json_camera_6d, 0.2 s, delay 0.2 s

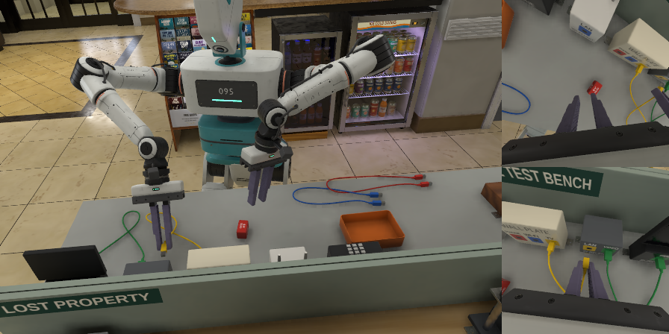R -230 207 926, 10 99 4, -99 10 -4, 14. L 18 89 987, -14 85 51, -78 22 -58, 28. Base. Camera 762, -5 -81 -59
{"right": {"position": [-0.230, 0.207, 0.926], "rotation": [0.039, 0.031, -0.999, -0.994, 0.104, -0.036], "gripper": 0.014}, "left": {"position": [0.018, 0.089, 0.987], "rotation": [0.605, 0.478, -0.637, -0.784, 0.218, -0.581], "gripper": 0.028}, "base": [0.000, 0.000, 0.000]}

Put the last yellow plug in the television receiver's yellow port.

{"right": {"position": [-0.231, 0.230, 0.928], "rotation": [0.037, 0.023, -0.999, -0.996, 0.084, -0.035], "gripper": 0.000}, "left": {"position": [0.018, 0.089, 0.987], "rotation": [0.606, 0.474, -0.638, -0.784, 0.224, -0.579], "gripper": 0.028}, "base": [0.000, 0.000, 0.000]}
